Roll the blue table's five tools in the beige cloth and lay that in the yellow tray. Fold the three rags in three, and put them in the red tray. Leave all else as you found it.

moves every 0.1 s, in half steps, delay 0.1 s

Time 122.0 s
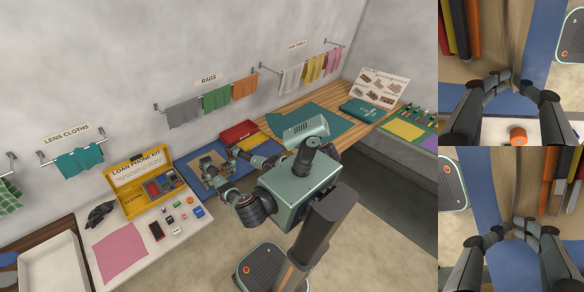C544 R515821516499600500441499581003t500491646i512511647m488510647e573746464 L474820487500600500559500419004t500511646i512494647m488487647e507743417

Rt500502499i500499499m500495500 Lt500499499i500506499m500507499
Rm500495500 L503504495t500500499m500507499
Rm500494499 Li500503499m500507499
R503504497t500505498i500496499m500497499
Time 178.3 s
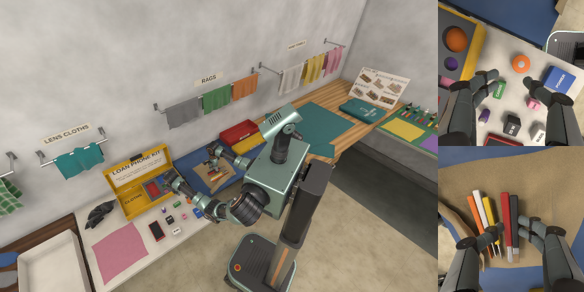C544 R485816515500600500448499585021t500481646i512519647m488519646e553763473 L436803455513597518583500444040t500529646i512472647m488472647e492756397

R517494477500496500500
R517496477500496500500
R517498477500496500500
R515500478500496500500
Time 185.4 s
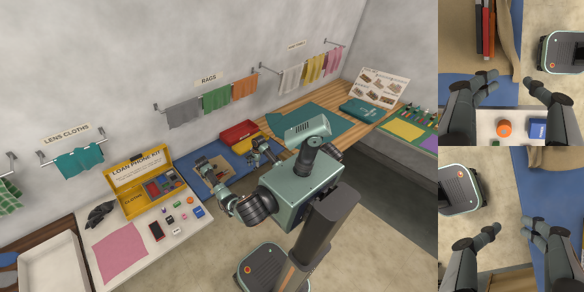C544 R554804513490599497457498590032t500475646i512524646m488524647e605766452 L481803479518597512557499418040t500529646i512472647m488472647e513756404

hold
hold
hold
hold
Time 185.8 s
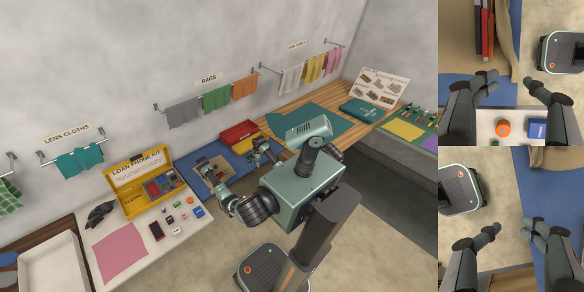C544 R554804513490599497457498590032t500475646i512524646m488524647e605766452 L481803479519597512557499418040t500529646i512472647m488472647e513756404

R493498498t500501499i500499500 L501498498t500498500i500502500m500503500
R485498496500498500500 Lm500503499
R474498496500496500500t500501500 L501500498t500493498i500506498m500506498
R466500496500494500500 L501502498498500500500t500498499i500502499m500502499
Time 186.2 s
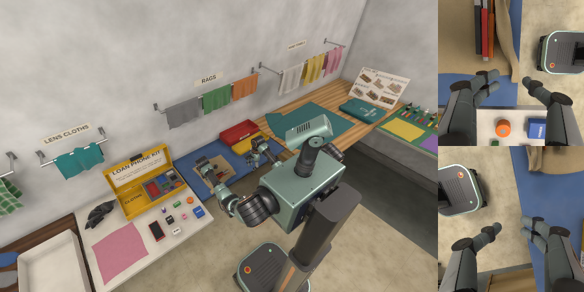C544 R550804513490599497455499589031t500476645i512523646m488524647e602765452 L481803479518598512557500418032t500525645i512475646m488476646e513756404

R454500497498494500500 L503504497t500493498i500506499m500506499
R446502497498492500500 L503506497499498502500t500500501i500501501m500501501
R443504495498492500500 L505510495t500497500i500502500m500502500
R441506496499490502500 L505510495499500502500t500503502i500499501m500499501
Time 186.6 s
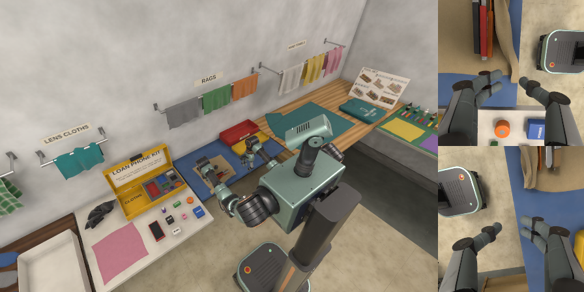C544 R540805512491599495451500587031t500476646i512523646m488524647e594761453 L482805478517598511558499419028t500523645i512477646m488478646e514756404

R442506498499490502500 L505512497498500500500t500501501
R442510500498490500500 L507514496496498501500
R444514499500492500500 L508516498496498501500
R449518500504492499500 L508518498496500501500
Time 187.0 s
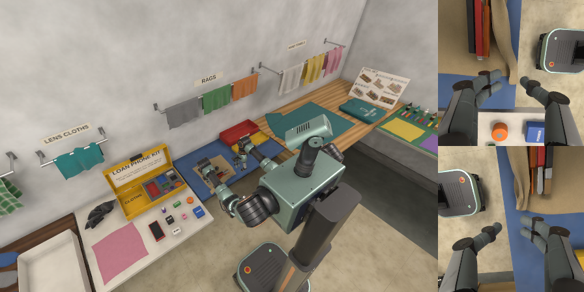C544 R526808512491599493445501583031t500476646i512523646m488524647e585756456 L483809478516598509559497419030t500524646i512477647m488477647e515756404

R453528501505492497500 L507524496494502501500
R463536501505494497500 L507528496493502504500
R477538499503496497500 L506532499491502504500
R494536499503498497500 L502532500491500506500
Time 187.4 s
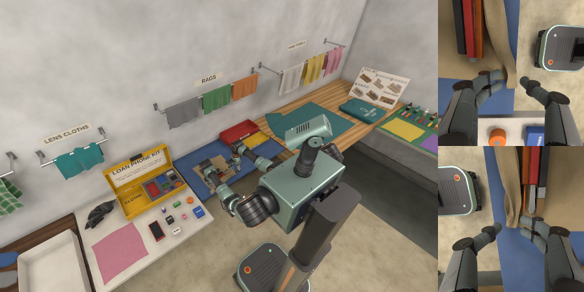C544 R519816513494600495441500581031t500476646i512523646m488524647e580751459 L484816477514599503558494419030t500524646i512477647m488477647e515755406

R500526500503500497500 L502526500
R501518498 L501518498497500503500
R501506498502500500500 L501508498
hold
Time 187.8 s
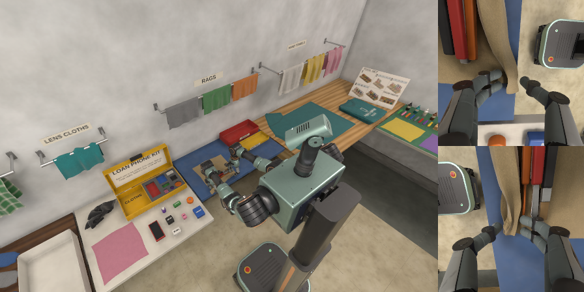C544 R519819513495600497441500581030t500476646i512523646m488524647e579750459 L484819477513599500558493419030t500524646i512477647m488477647e515754407

hold
R501498498 L502498500
hold
L501498498
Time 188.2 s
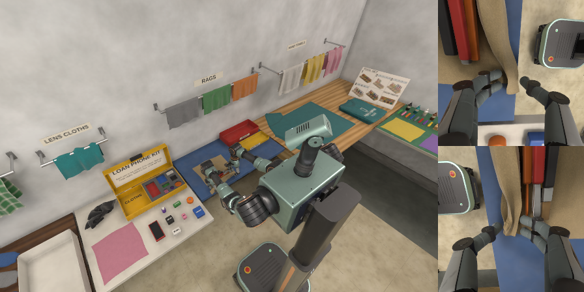C544 R519819513495600497441500581030t500476646i512523646m488524647e579750459 L484819478512599500558493419030t500524646i512477647m488477647e515754407

Rt500506500i500496501m500494500 Lt500495500i500506500m500505500
hold
Rt500506500i500495500m500494500 Lt500495500i500506500m500505500
Rt500506500i500494500m500494500 Lt500495500i500506500m500505500
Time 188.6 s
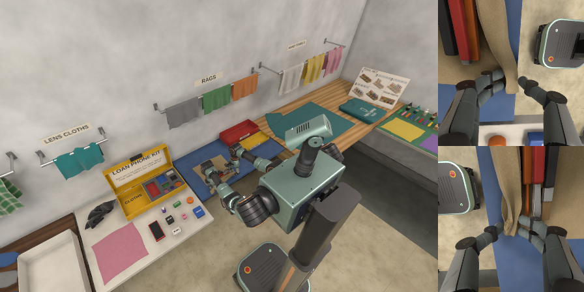C544 R519819513495600497441500581019t500482646i512519647m488518647e579750459 L484819477512599500558493419019t500519646i512483647m488482647e515754407

Rt500506500i500494500m500494500 Lt500495500i500506500m500505500
Rt500506500i500494500m500494500 Lt500495500i500506500m500505500
Rt500506500i500494500m500494500 Lt500495500i500506500m500506500
Rt500506500i500494500m500494500 Lt500495500i500506500m500506500
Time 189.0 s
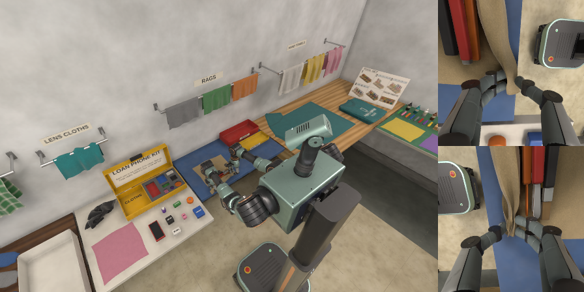C544 R519819513495600497441500581007t500489646i512513647m488512647e579750459 L484819477512599500558493419008t500513646i512489647m488487647e515754407

Rt500506500i500494500m500494500 Lt500495500i500506500m500506500
Rt500506499i500494499m500494499 Lt500495500i500506500m500506500
Rt500507499i500493499m500492499 Lt500495500i500506500m500506500
Rt500503499i500493499 Lt500494499i500507499m500506499
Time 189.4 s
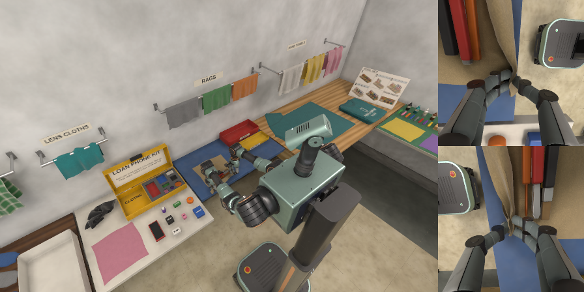C544 R519819513495600497441500581001t500491647i512509648m488509648e579750459 L484819477512599500558493419000t500510647i512493648m488493648e515754407

Ri500492499m500496498 Lt500498499m500507499
Rt500506497i500496498m500494497 Lt500491496i500509496m500507497
Rt500513495i500492496m500490496 Lt500484492i500513493m500512494
Rt500519492i500488494m500485494 Lt500479489i500516491m500515492
Rt500522489i500485492m500482492 Lt500480490
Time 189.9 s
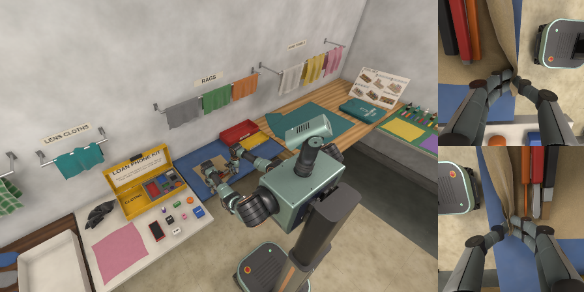C544 R519819513495600497441500581000t500491647i512507648m488509648e579750459 L484819477512599500558493419000t500509646i512494648m488495647e515754407

Li500517492m500514493
hold
Ri500485493
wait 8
L502496500
R502494500 L500492500502500500500
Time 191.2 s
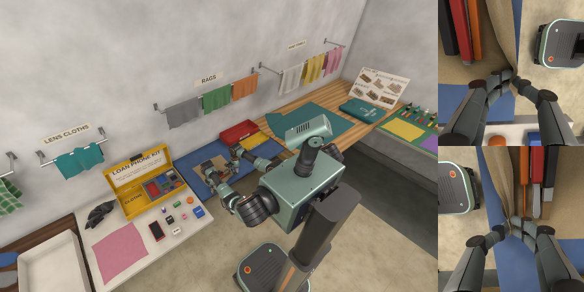C544 R519819513495600497441500581000t500491647i512507648m488509648e579750459 L484819477512599500558493419000t500509646i512494648m488495647e515754407

R502492500 L500488500
R502490500 L500486500502500500500
R502488500498500500500 L499482502504500499500
R500484500 L497478505
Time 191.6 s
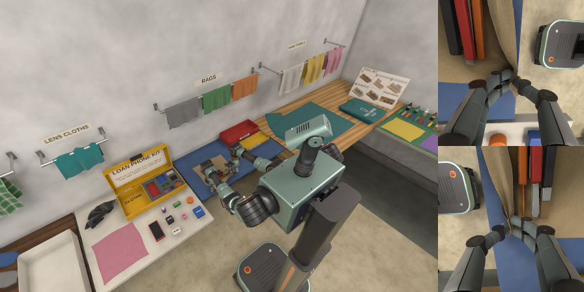C544 R519818513495600497441500581000t500491647i512507648m488509648e579750459 L484817478513599502558494419000t500509646i512494648m488495647e515754407

R500484502 L495480505502500501500
R499484502500500502500 L494480508502500501500
R499484502 L492480510502500501500
R497486503 L492482510502500501500
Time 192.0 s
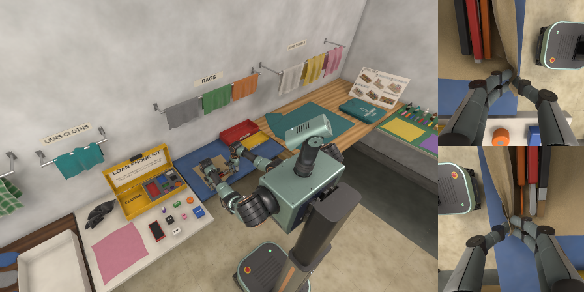C544 R519815514494600496441500581000t500491647i512507648m488509648e579749460 L482813480512599504558496419000t500509646i512494648m488495647e514753408

R497486505 L492486510503500503500
R497488505 L492486510
R498488507502500501500 L491484513502498501500
R495490505 L491486513502498501500
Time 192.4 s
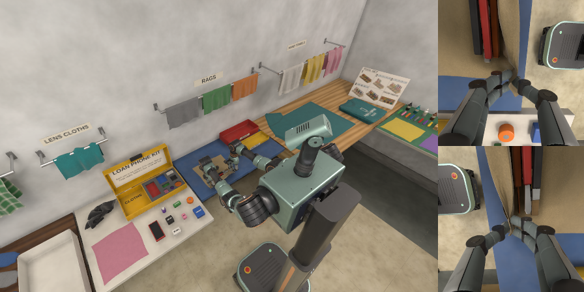C544 R518813515494600496441500581000t500491647i512507648m488509648e578748461 L480811483511599505558498419000t500509646i512494648m488495647e513752410

R495490505 L491490513502500501500
R497492505 L492492510502500501500
R499494504 L495494505
L499496502
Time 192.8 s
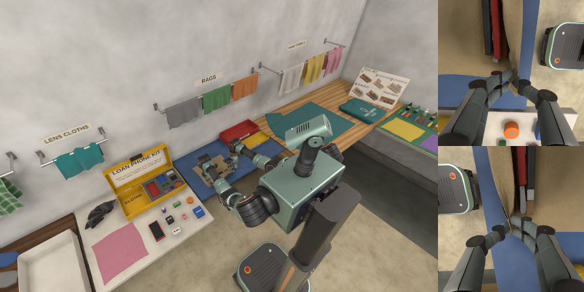C544 R517812516494600497441499581000t500491647i512507648m488509648e577747462 L478809485510599507559500419000t500509646i512494648m488495647e511750411

R502496500
R501496498
L500498498
hold
hold
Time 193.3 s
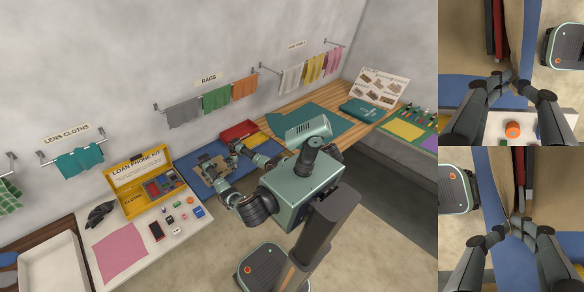C544 R517811517494600497441499581000t500491647i512507648m488509648e577747462 L478809486510599507559500419000t500509646i512494648m488495647e511749411

hold
R502498500 L500496500502500501500
R500498502502500501500 L499496502
R499498504503500503500 L497498505501500504500
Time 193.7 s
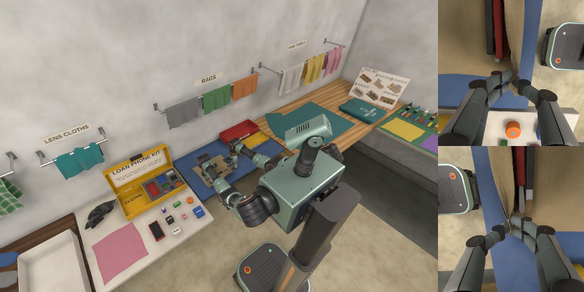C544 R517811517494600497441499581000t500491647i512507648m488509648e577746462 L477809486509599508559501419000t500509646i512494648m488495647e511750411

R498498507503500503500 L494498508501500504500
R496498509503500503500 L492498510503500505500
R495496512505500503500 L491498513504500507500
R495496512505502505500 L491500513504500507500
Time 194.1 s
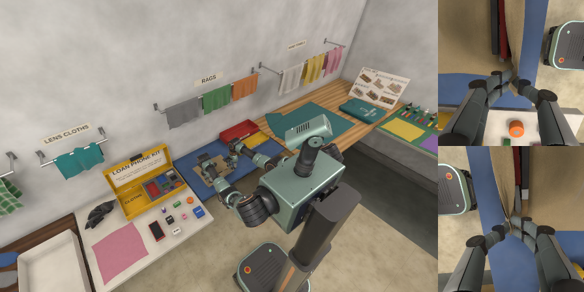C544 R515812519491600499441495581000t500491647i512507648m488509648e577746463 L476809488506599509559504419000t500509646i512494648m488495647e510748413

R493496512505502505500 L491498513504498507500
R493498512505500505500 L489498513506498507500
R493498512507500502500 L489498513506500507500
R492500510507500502500 L489500513504500507500
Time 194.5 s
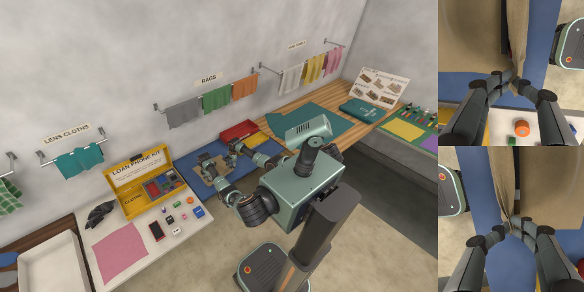C544 R513811522488599503442491581000t500492647i512507648m488509648e577745464 L473809492501599512559509420000t500509646i512494648m488495647e510747414

R492500510507500502500 L491502514504500507500
R492502510507500502500 L493504512503500505500
R492502510 L491506513503500505500
R494504508504500501500 L490506511503500505500
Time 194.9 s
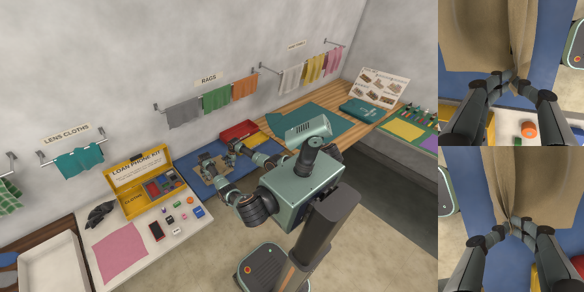C544 R511812525487599508442486580000t500492647i512507648m488509649e576744465 L471810495497599515559514420000t500509646i512494648m488495647e509745415

R494504510507500502500 L492510510503500505500
R496508507507500502500 L494510510503500505500
R496508507 L494510508505498505500
R496508507504500501500 L496512507505498505500
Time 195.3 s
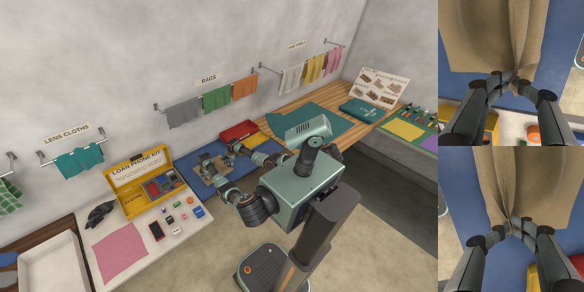C544 R509814527486598512442482580000t500492647i512507648m488509649e575742466 L469813498493598517558518421000t500509646i512494648m488495647e508743417

R497508505505500503500 L495516505503500505500
R499510502 L497512505503500505500
R500510500502500501500 L498510500505500503500
R502506500 L500508498
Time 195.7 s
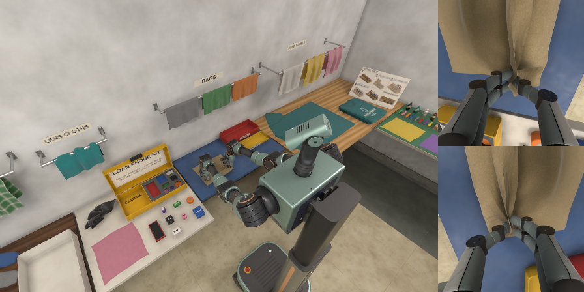C544 R508816528485598514443480579000t500492647i512507648m488509649e575741468 L468816499490598520558522422000t500509646i512494648m488495647e508743417

R503506497 L500506498
hold
hold
L501498496
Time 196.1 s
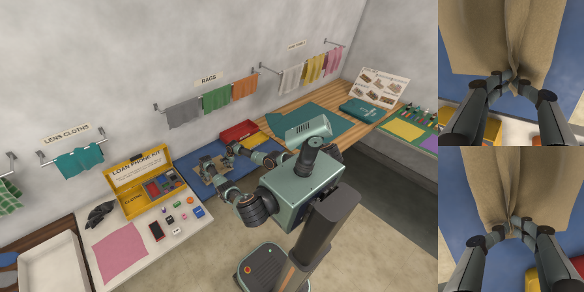C544 R508817529485598514443480579000t500492647i512507648m488509649e575740468 L467817500490597521558523422000t500509646i512494648m488495647e507742417

hold
hold
hold
hold
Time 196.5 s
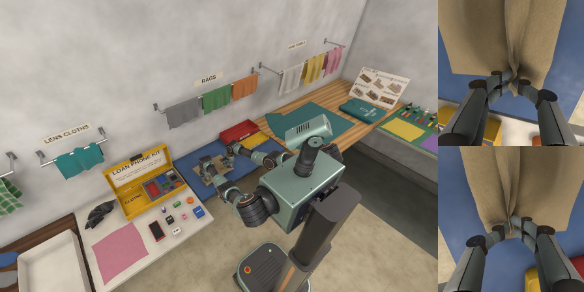C544 R508817529485598514443480579000t500492647i512507648m488509649e575740468 L467817500490597521558523422000t500509646i512494648m488495647e507742417

R500498500t500518490i500487493m500484492 L502498500t500483492i500515493m500512494
Rt500507494i500496496m500494495 L500496500t500493496i500504496m500502497
Rt500493498i500508499m500506498 L500496500t500506499i500491498m500490499
R501498498t500487500i500512500m500511499 Lt500512500i500486499m500485500
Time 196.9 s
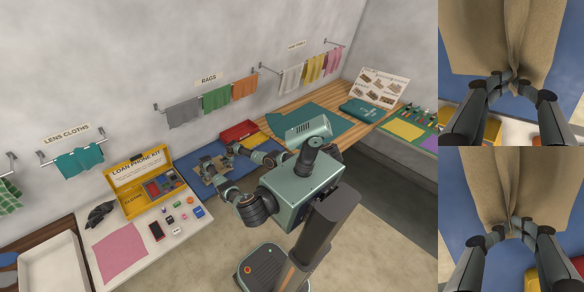C544 R508817529485598514443480579000t500491646i512508647m488509647e574739468 L467817500490597520558522422000t500509646i512493647m488494647e507742418

Rt500486500i500513500m500512499 Lt500514500i500486500m500485500
Rt500492500i500508500m500508500 Lt500509500i500491500m500491500
Ri500503500m500503500 Lt500503500i500497500m500497500
hold
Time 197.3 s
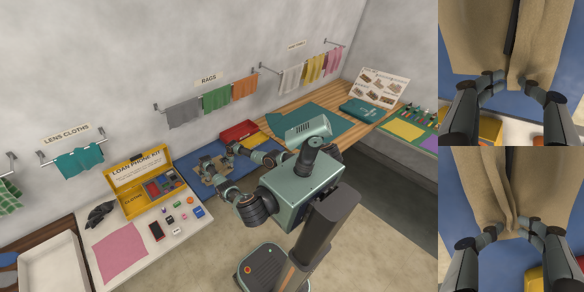C544 R508818529485598514443480579025t500478645i512520646m488520646e574739469 L467817500490597520558523422025t500522645i512480646m488480646e507742418

Rt500501500
hold
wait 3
R503496495
hold
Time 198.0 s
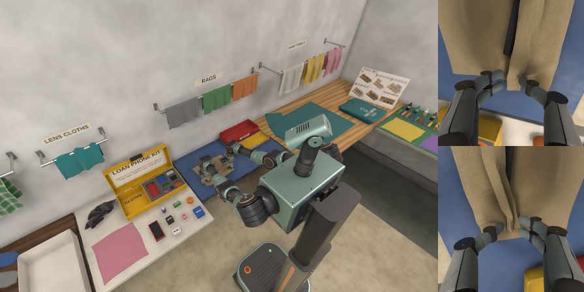C544 R508817529485598514443480579024t500479645i512520647m488520646e574739468 L467817500490597520558523422025t500522646i512480646m488480646e507742418

R503496497
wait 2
R506490499 L501492496
R506484499500502502500 L501484496502500500500
R508478498 L501476494501500498500
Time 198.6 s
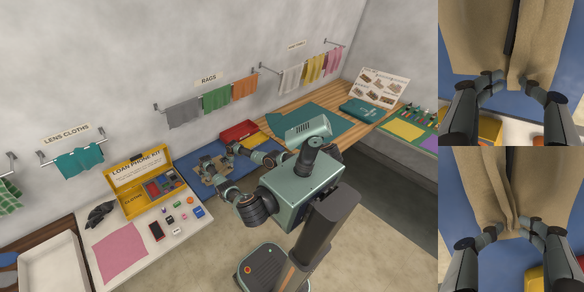C544 R508816529484598514443479580024t500479645i512520647m488520646e575741467 L467816500490597521558523422025t500522646i512480646m488480646e507743417

R508472500499500504500 L498470490501500498500
R512462499495500505500 L497464486502500493500
R516458498491500504500 L500460484502500489500
R518458491488500503500 L505458480499502488500
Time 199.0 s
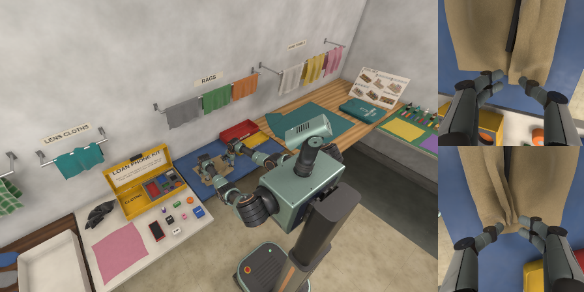C544 R510809529481598511444480580024t500479645i512520647m488520646e577744466 L467809498494597522559521422025t500522646i512480646m488480646e507745414

R521462487490500502500 L510462475497502488500
R521470485490498502500 L512470474498500490500
R519476483492498502500 L511476477498500492500
R513482487494500501500 L510484481498500492500
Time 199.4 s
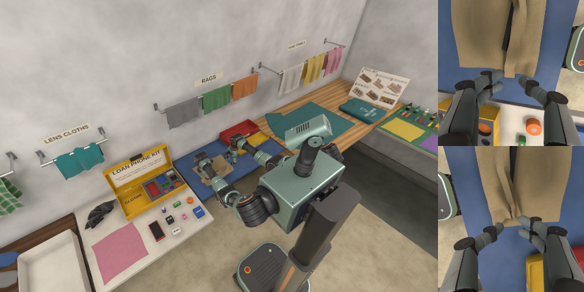C544 R514803527480598505444484581024t500479645i512520647m488520646e580747465 L468804494501598521560516422025t500522646i512480646m488480646e508748412

R510488489496500501500 L505488488
L504494493500500498500
R503496497 L503496495
hold
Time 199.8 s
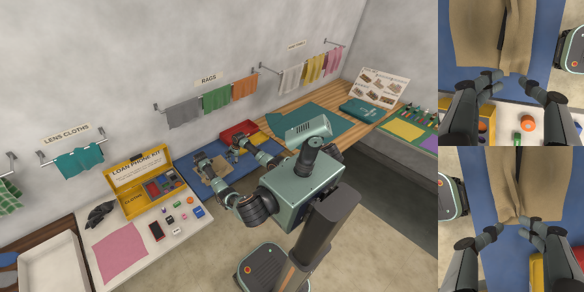C544 R515802525479598503444486581024t500479645i512520647m488520646e581748464 L469802492504598520560514421025t500522646i512480646m488480646e508749411

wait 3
R500498498
hold
R500498500
hold
hold
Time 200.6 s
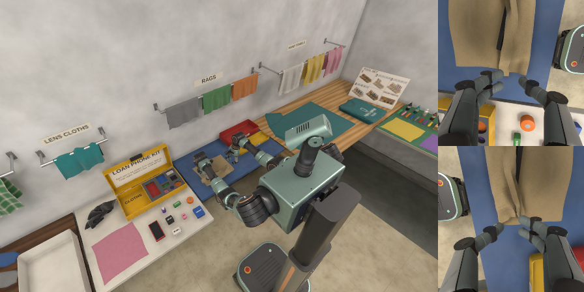C544 R515802525479598503444486581024t500479645i512520647m488520646e581748464 L469802492504598520560514421025t500522646i512480646m488480646e508749411

hold
R498500500500500502500t500491500i500509500m500509500 L500500502502500500500t500508500i500491500m500492500
R492502502503502503500t500487500i500513500m500513500 L499502504504500501500t500513500i500487500m500487500
R487504505503502505500i500511500 L498506509505500503500t500511500
R483506508506500507500 L497508511507498504500
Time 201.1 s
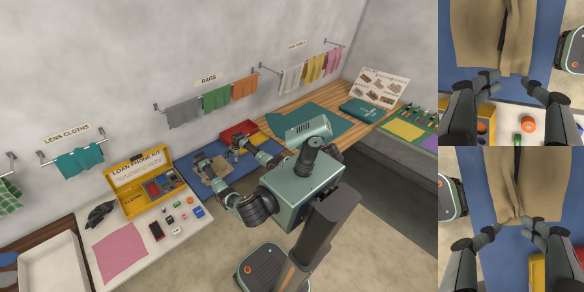C544 R514802526478597504445484582042t500470645i512529647m488529647e580748465 L469802493503597522560516422042t500530646i512471647m488471647e508749411

R480512511508502508500 L496514517511498503500
R476520512509502510500 L496520517512498505500
R476524512511502512500 L494526516514498507500
R482528512511502512500 L495530514514498507500
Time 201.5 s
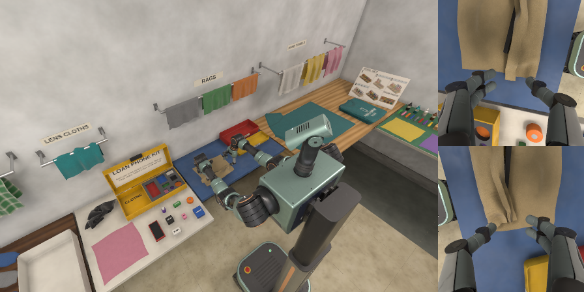C544 R509806529472596509447477581050t500466645i512533647m488533646e580747465 L468806497500596529560523424050t500534646i512467647m488467647e508750410

R490534509508502508500 L494534510511498503500
R494534508503502505500 L496532507507498502500
R495530505 L497530505
R499524504 L499524504502500501500
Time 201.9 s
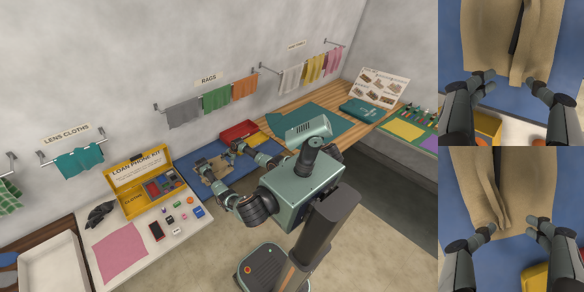C544 R506814531467593514449470581050t500466645i512533647m488533646e580746466 L466814499497594535561530426050t500534646i512467647m488467647e508750410

R500516502 L500516502
R502510500 L500510500
R503504497
hold
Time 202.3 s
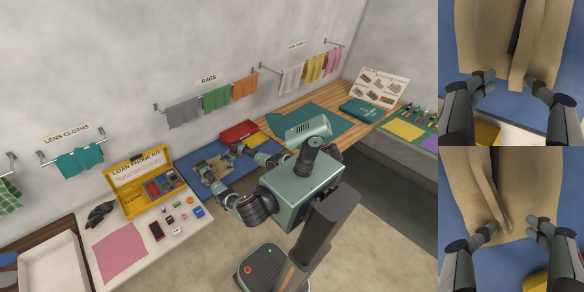C544 R506817532467593514449470581050t500466645i512533647m488533646e580745468 L466817500497593536561530427050t500534646i512467647m488467647e507750410

hold
R501498498
hold
L501498498
R500498500502500500500 L500498500
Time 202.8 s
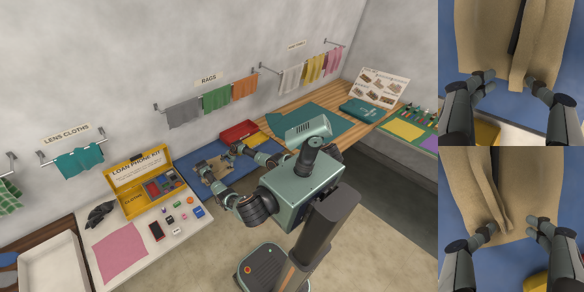C544 R506817532467593514449470581050t500466645i512533647m488533646e580745468 L466817500497593536561530427050t500534646i512467647m488467647e507750410

R499498502 L499500502
R497498503 L497500503
R499498502 L496500501
R500500500500498500500 L496498501
